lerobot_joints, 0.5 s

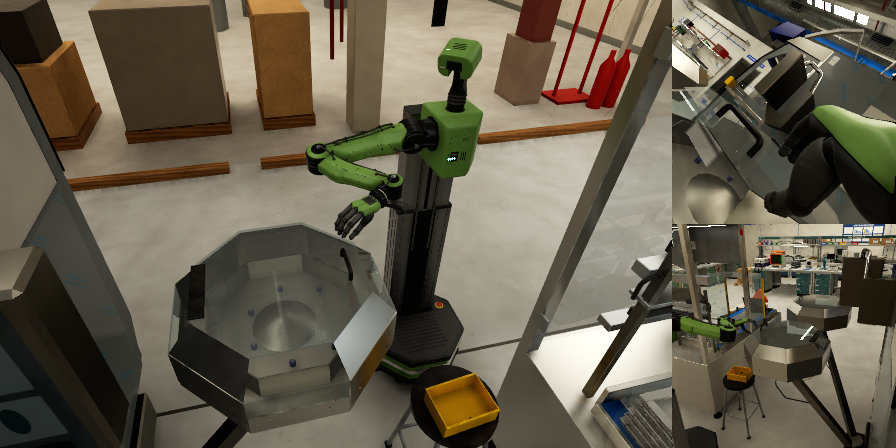R joints -11 84 140 -109 86, 410 -485 1267, 25 -64 -73, 49 -56 67, 47, tips 15 16 124, 21 78 126, 4 78 126, -12 78 121. Torso joints 855. Camera 1379 -743 2072, -78 18 -61, 22 97 0
{"j1.pos": -10.6, "j2.pos": 84.4, "j3.pos": 140.3, "j4.pos": -109.1, "j5.pos": 86.4, "grip.pos": 48, "thumb_x.pos": 15.1, "thumb_y.pos": 16.3, "thumb_z.pos": 124.2, "index_x.pos": 20.8, "index_y.pos": 77.9, "index_z.pos": 125.7, "middle_x.pos": 4.0, "middle_y.pos": 77.7, "middle_z.pos": 125.7, "ring_x.pos": -12.2, "ring_y.pos": 78.1, "ring_z.pos": 121.4, "t1.pos": 854.7}

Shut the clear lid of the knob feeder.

{"j1.pos": -3.2, "j2.pos": 87.6, "j3.pos": 143.0, "j4.pos": -109.2, "j5.pos": 83.9, "grip.pos": 62, "thumb_x.pos": 15.2, "thumb_y.pos": 9.8, "thumb_z.pos": 124.2, "index_x.pos": 20.8, "index_y.pos": 84.4, "index_z.pos": 125.6, "middle_x.pos": 4.0, "middle_y.pos": 83.9, "middle_z.pos": 125.6, "ring_x.pos": -12.2, "ring_y.pos": 84.6, "ring_z.pos": 121.3, "t1.pos": 854.7}
